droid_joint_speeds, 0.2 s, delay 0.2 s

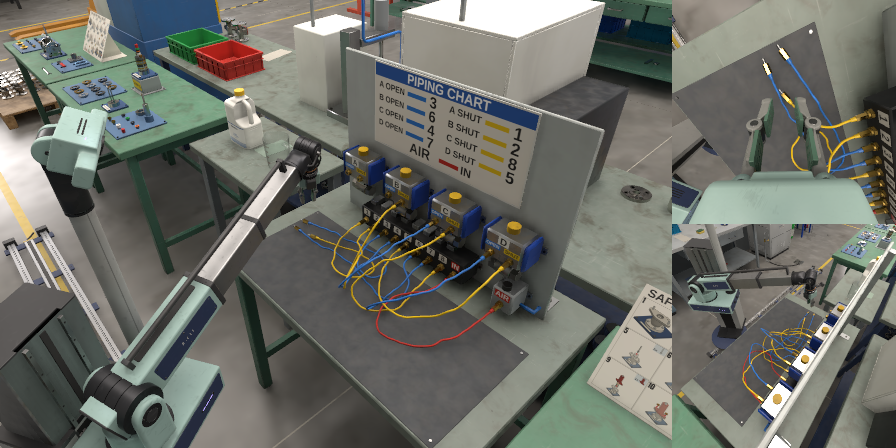R joints -78 106 197 197 11 -96 -47, 183 852 170, -15 21 -97, 80 60 1, 28. Torso joints 519. Base. Camera 750 -449 1125, -27 75 -61, 95 31 -4

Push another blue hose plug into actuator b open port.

[-0.05, -0.19, 0.003, 0.003, 0.06, 0.04, -0.47, 0.71, 0.000, 0.000, 0.000, 0.00]
